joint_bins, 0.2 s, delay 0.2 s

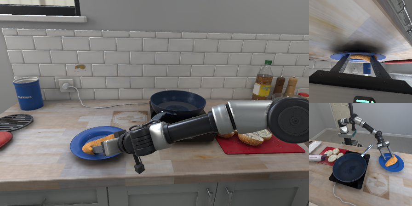R joints -55 64 21 54 -90 32 95, 486 742 28, 67 52 -53, -55 83 12, 78. Torso joints 144. Camera -166 616 487, 92 -8 -39, -8 -100 2

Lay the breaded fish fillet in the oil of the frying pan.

127 130 129 125 129 129 127 189 128
